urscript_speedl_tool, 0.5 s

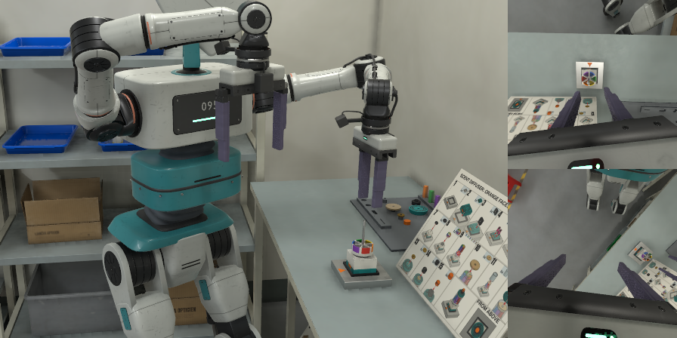R 1 348 1178, 0 100 0, 78 0 62, 128. L 290 528 1381, 0 100 -1, -32 1 95, 57. Base. Camera 1514, 0 31 95, 100 -1 0

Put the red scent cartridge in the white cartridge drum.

speedl(in_tool([0.000, 0.000, 0.000, 0.00, 0.00, 0.00]), a=5) # right
rq_move(0) # right
speedl(in_tool([-0.218, 0.139, 0.019, -0.01, 0.01, 0.07]), a=5) # left
rq_move(198) # left
set_base([0.000, 0.000, 0.000])
